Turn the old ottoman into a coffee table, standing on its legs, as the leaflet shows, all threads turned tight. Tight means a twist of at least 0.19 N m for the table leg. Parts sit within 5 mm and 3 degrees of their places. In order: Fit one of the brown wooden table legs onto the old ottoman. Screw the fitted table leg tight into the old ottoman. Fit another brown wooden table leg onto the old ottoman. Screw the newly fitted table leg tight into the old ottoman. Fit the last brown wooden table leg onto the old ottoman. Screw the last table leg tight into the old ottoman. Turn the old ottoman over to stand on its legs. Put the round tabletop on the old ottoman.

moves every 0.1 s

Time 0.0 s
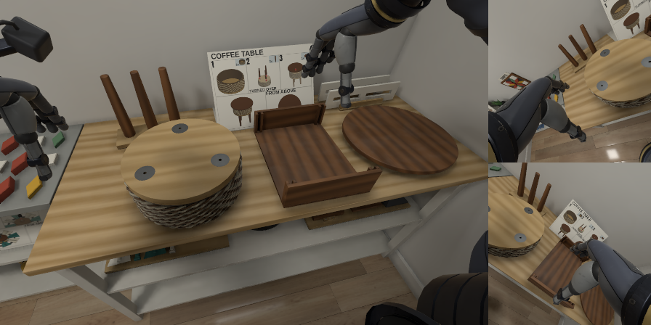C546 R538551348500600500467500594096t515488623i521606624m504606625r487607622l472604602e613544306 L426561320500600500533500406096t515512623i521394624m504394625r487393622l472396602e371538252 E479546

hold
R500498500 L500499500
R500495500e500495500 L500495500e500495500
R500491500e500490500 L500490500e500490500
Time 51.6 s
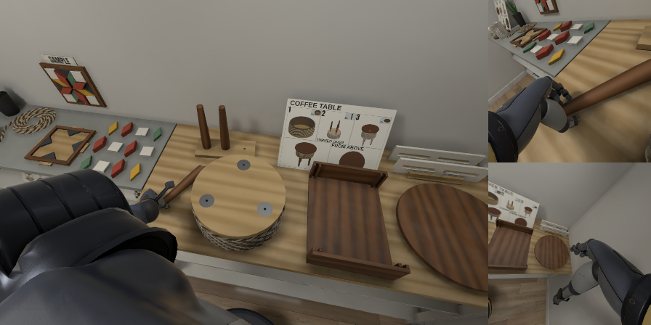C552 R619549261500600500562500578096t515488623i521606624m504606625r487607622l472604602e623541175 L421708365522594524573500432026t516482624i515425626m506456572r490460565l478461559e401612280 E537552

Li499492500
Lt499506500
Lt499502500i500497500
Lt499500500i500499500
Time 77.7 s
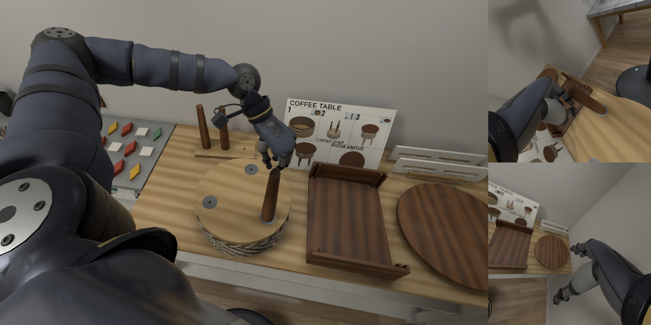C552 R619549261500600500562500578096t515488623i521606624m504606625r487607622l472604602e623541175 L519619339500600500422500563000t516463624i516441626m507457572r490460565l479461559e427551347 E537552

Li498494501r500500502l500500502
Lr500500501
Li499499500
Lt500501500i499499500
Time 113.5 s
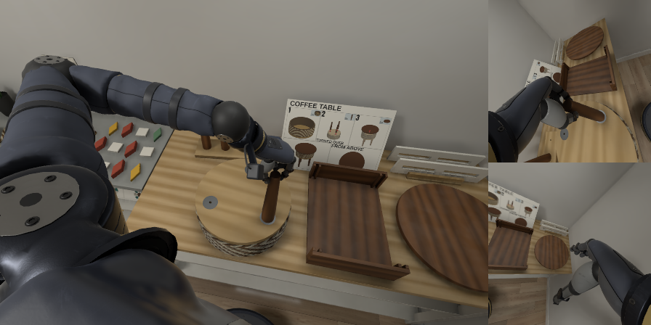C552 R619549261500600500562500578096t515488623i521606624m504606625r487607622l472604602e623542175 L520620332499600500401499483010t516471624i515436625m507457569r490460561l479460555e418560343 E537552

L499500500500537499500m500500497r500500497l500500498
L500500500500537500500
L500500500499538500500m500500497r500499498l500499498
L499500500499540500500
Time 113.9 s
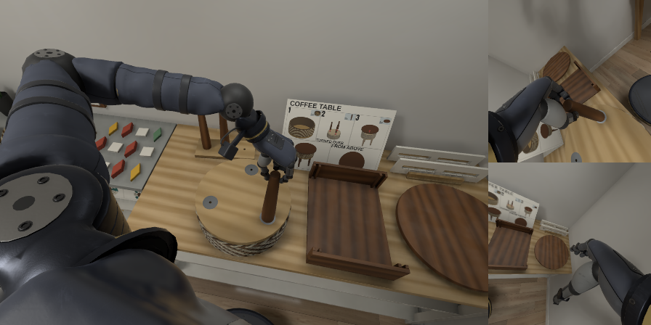C552 R619549261500600500562500578096t515488623i521606624m504606625r487607622l472604602e623542175 L520620332499600501405499530010t516471624i515436625m507457566r491460559l479460553e421558344 E537552

L499500500500545500500
L500500500500549500500t502467486m500499498r499499499l500499499
L500500500500551500500e539505514
L499500500500552500500
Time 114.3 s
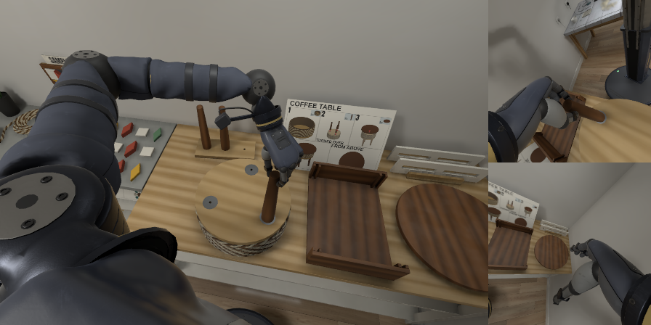C552 R619549261500600500562500578096t515488623i521606624m504606625r487607622l472604602e623541175 L520621332500600500453500588010t516471624i515435625m507456563r490459557l478459552e434561349 E537552

L499500500500552500500m500499499r500499499l500499499e546501511
L500500500500552500500
L500500501501552500500e545496506
L499500501501551501500r500498499e544491504
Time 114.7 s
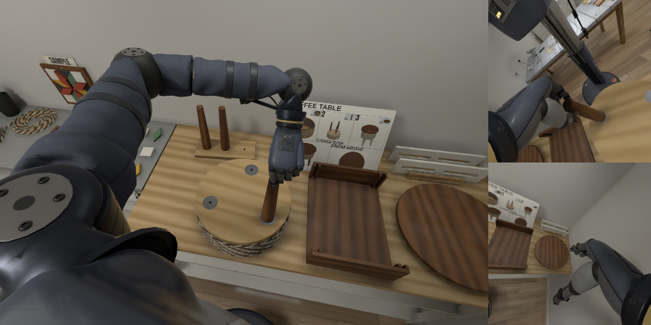C552 R619549261500600500562500578096t515488623i521606624m504606625r487607622l472604602e623542175 L520621332501600500518500598010t515471624i515435625m507455562r490458556l478458551e453561352 E537552

L499500501501551501500
L500500501500549500500e534488500
Re500498498 L500500501500542500500e529477500
L499500501501532500500e522478499
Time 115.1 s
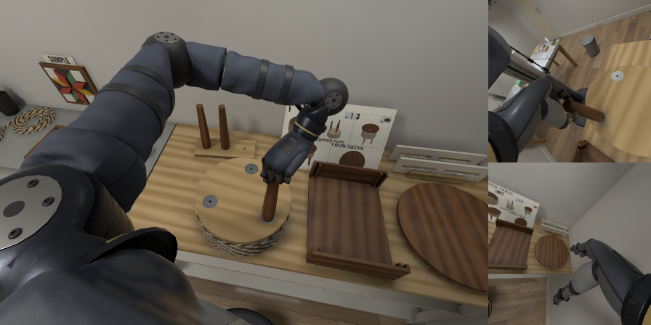C552 R619548261500600500562500578096t515488623i521606624m504606625r487607622l472604602e623541175 L520619332501600499580500561010t515471624i515435625m507455562r490457556l478458551e468554352 E537552

L500500500501517500500
L500500501500505500500
hold
L499500501500500500500
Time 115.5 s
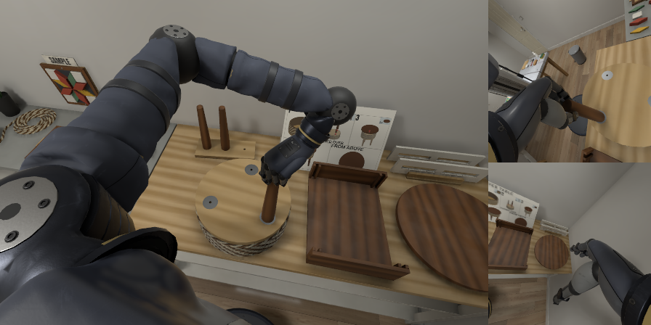C552 R619549261500600500562500578096t515488623i521606624m504606625r487607622l472604602e623542175 L520621332500600500591500542010t515471624i515435625m507455562r490457556l478458551e471553352 E537552

Lt502476491i505525490
L500500501500498500500t501493498i501508498
L500500501500495500500t500501500i499499500
L499500501500490500500t502502500i498498500
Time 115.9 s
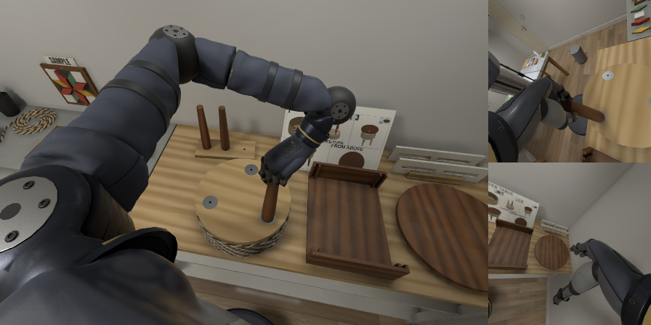C552 R619549261500600500562500578096t515488623i521606624m504606625r487607622l472604602e623542175 L520621332500600500590500544012t513472624i516434626m507455562r490457556l478458551e470553352 E537552

L499500500500483500500t502503500i499497500
L500500500500468500500t501505500i499496500m500500501e483501502
L500500500500455500500i499496499m500501505r500501502l500501501
L500500500500448500500i500498500m500501506r500502506l501502505e464501502
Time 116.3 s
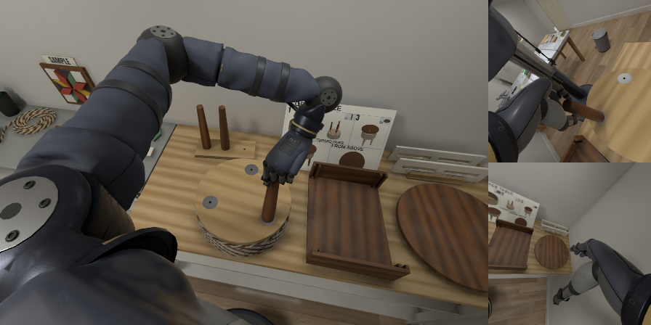C552 R619549261500600500562500578096t515488623i521606624m504606625r487607622l472604602e623541175 L520620332500600500562500578019t515477624i515430626m507455564r490457556l478458551e463553353 E537552

L499500500500447499500t500501500m499500506r500502504l501503505
L499499500500447499500i500501500m499500506r500502507l501502505
L499499500500447499500t500499500m500500505l500500503e452500494
L499500499500447500500m500501504r500501505l500500503
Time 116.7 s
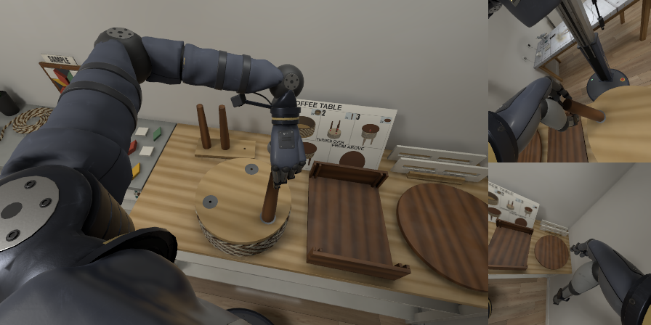C552 R619548261500600500562500578096t515488623i521606624m504606625r487607622l472604602e624541175 L520620332500600501498499600020t514478624i515429626m506456571r490460563l479461556e445553352 E537552

L500500499500447499500m500500502r500500502e453495489
L500500499500447499500m500500502
L500499499500448499500m500500501l500500501
L500500499500455499500e472491488
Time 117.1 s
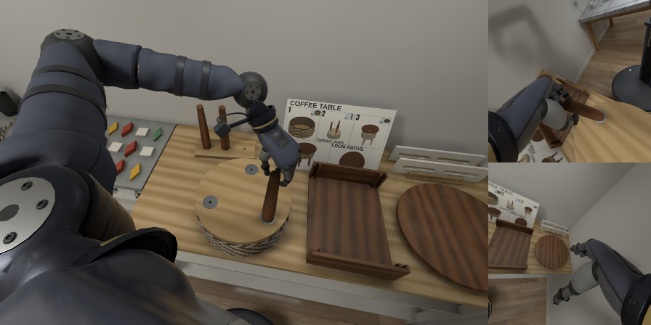C552 R619549261500600500562500578096t515488623i521606624m504606625r487607622l472604602e623541175 L520620332499600501422498562018t515477624i515430625m506457574r490460566l479461559e427552347 E537552

L500500499500462499500
L500499499500466499500
L500500499500467499500
L500500499500467500500e491510496
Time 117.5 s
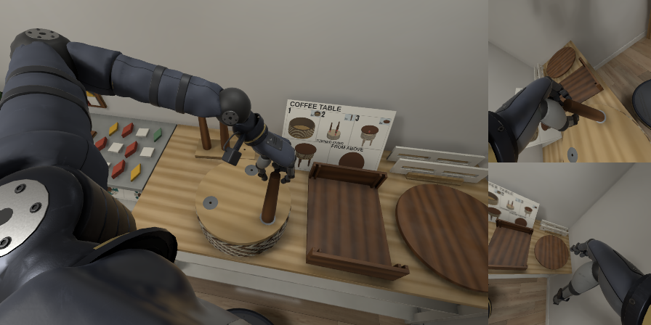C552 R619550261500600500562500578096t515488623i521606624m504606625r487607622l472604602e623542174 L520621332499600500402499520018t515477624i515430625m506457574r490460566l478461559e420551344 E537552

Re501503503 L500500499500467500500e495518497
L500500500500463500500e499524499
L500499501501458500500e508528503
Re499498497 L501500501501458500500e517529507
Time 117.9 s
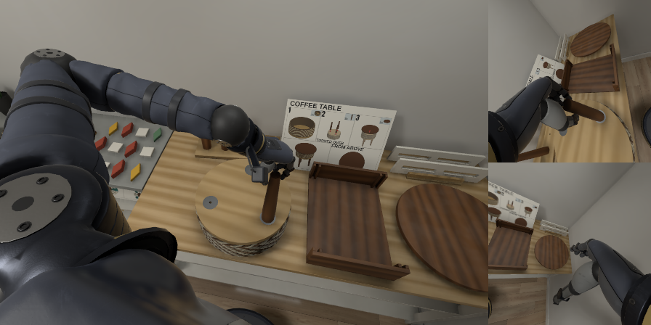C552 R619549261500600500562500578096t515488623i521606624m504606625r487607622l472604602e624542175 L520621332499600500408499460018t515477624i515430625m506457574r490460566l478461559e421560344 E537552

L502499501500463499500
L501499500500472500500
L500500500501486501500
hold
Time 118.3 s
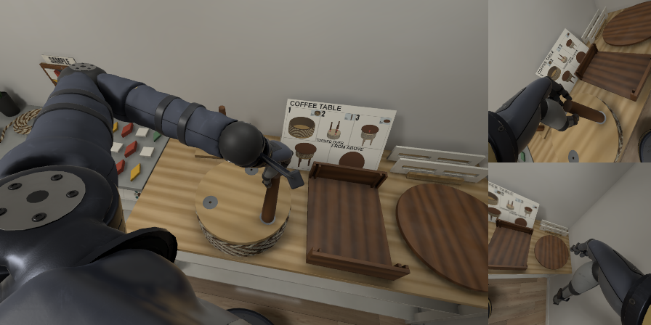C552 R619549261500600500562500578096t515488623i521606624m504606625r487607622l472604602e623541175 L520620332500600500432500427018t515477624i515430625m506457574r490460566l478461559e428566346 E537552

L500501500500500500500
hold
hold
L500500499t500493500i500507500
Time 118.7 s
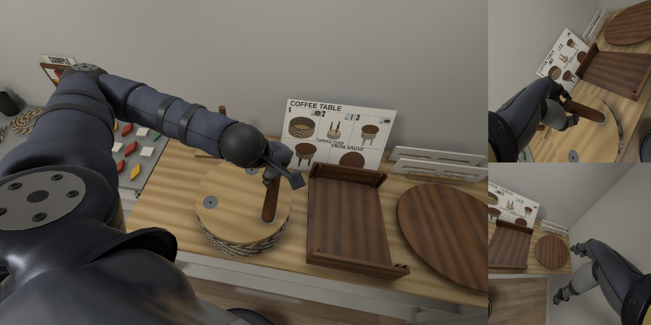C552 R619549261500600500562500578096t515488623i521606624m504606625r487607622l472604602e624541175 L520621332500600500432500427018t515477624i515430625m506457574r490460566l478461559e429566346 E537552

L500499499500501500500t501488500i501512500
L500499499500503500500t500498500i500503500
L500500500500504500500t501496498i501504498m500500499r500500499l501500499
L500500500500504500500t501492497i501508497m500500497r500500497l501500497
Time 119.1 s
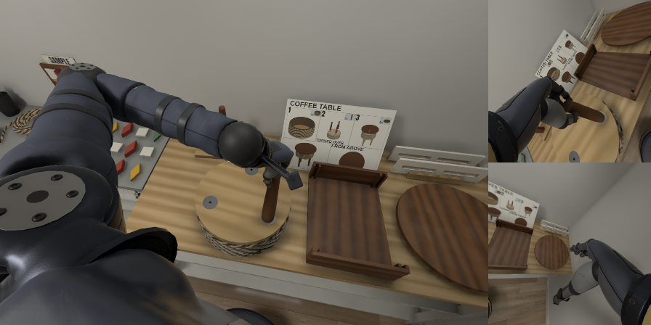C552 R619549261500600500562500578096t515488623i521606624m504606625r487607622l472604602e623541175 L520620332500600500429500430013t515473625i515434626m506457574r490460566l479461559e427566346 E537552

L499500500500505500500
L500499500500507500500t501491498i501508498m500500497r500500497
L500499500500510500500m500500497r500500497l501500498
L500500499500524500500t500491498m500500497l501499498
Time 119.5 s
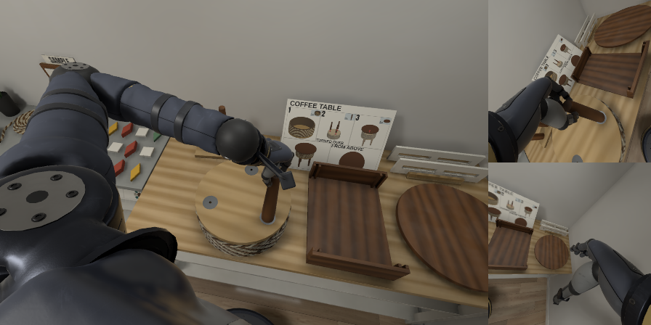C552 R619549261500600500562500578096t515488623i521606624m504606625r487607622l472604602e623541175 L520620332500600500422500437012t516472624i515435625m507456570r490460562l479461556e425565345 E537552

L499500499499538501500t499491498m500500497r500500497l500500498e478486491
L499500500499542500500m500500497r500500497l500500498
L499500500500540499500
L500500500500538500500i502509498m500500497r500499498l500499498
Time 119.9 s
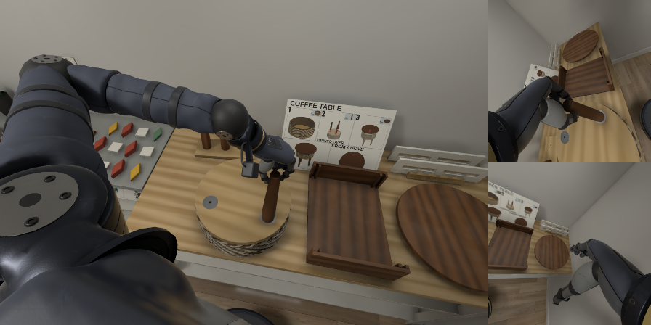C552 R619549261500600500562500578096t515488623i521606624m504606625r487607622l472604602e624541175 L520620332499600500401499490011t516471624i515434625m507456566r491460559l479460553e418560342 E537552

L500500500500538500500e507492504
L500500500499538500500
L500500500499539500500m500499498r499499499l500499499
L500500500500544500500
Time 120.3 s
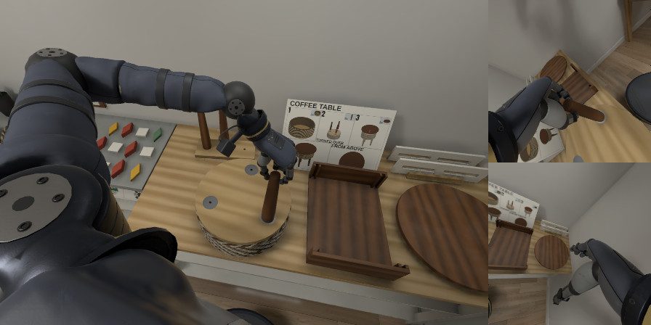C552 R619549261500600500562500578096t515488623i521606624m504606625r487607622l472604602e623541175 L520621332499600500410499544011t516471624i516434625m507456564r490459557l479459552e422558345 E537552

L500500500500549500500
L500500500499552500500t498493498r500499499l500499499
L500500500499553500500e544504514
L500500499500553500500
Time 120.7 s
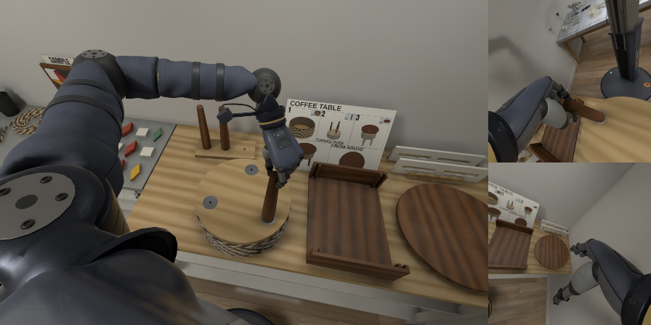C552 R619549261500600500562500578096t515488623i521606624m504606625r487607622l472604602e623541175 L520621332500600500465500594012t515472624i516434625m507455563r490458556l478458551e437561350 E537552

L500500499501553500500
L500500500501553500500e548496507
L500500500501554500500
L500500500501554501500e541492502
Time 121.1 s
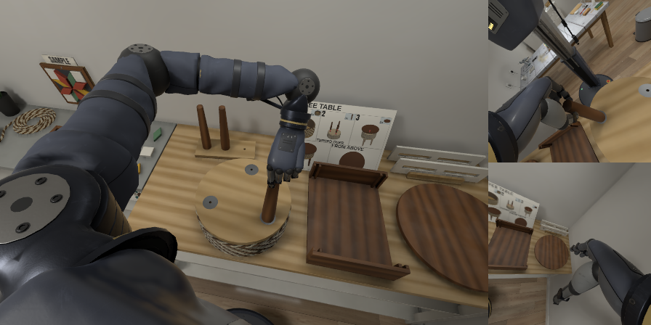C552 R619549261500600500562500578096t515488623i521606624m504606625r487607622l472604602e623541175 L520620332501600500542500591012t515472624i516434625m507455563r490458556l478458551e457560352 E537552

L500500500501552501500e538487500
L500499500501544501500e532478499
L500500500501534500500e523476499
L499500500501520500500
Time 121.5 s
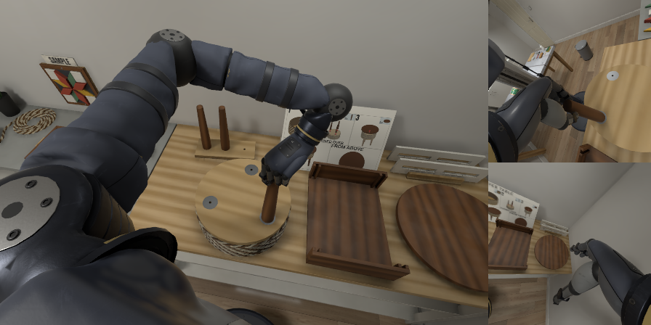C552 R619549261500600500562500578096t515488623i521606624m504606625r487607622l472604602e623541175 L520621332500600499588500547012t515472624i516434625m507455563r490458556l478458551e470553352 E537552

hold
hold
hold
L500501501504498502500t500496499i500504499
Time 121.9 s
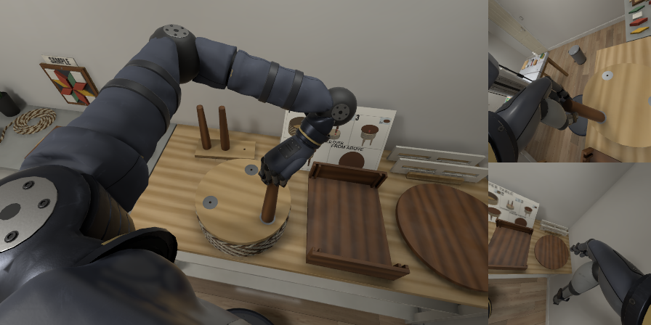C552 R619549261500600500562500578096t515488623i521606624m504606625r487607622l472604602e623541175 L520621332500600500591500542012t514472624i516434625m507455563r490458556l478458551e471552352 E537552

L500501500508495504500t501500500i500501500e511491498
L500502500514491507500t501502500i500499500e519483496
L500503500518488511500t501503500i500497500
L501504499521486515500t500504500i500496500
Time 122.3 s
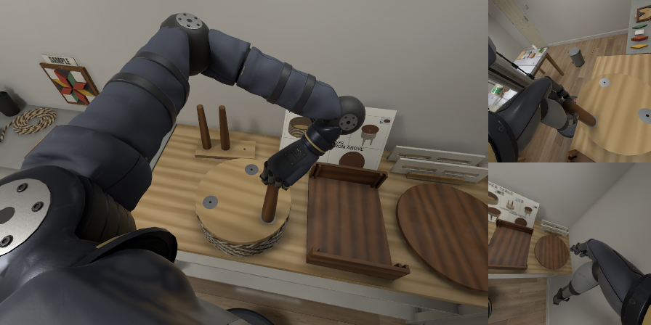C552 R619549261500600500562500578096t515488623i521606624m504606625r487607622l472604602e624541175 L520621332489598518585500552015t515475624i515433625m507455563r490458556l478458551e478547350 E537552

L502505499523484517500t500507500i500492500m500501503r500501502l500501501
L502505499522484519500m500501506r500503503l501502505e538503487
L501504499520485519500r500501506l500502503
L501503498517487517500i500498500m500500506r500501504l501502506
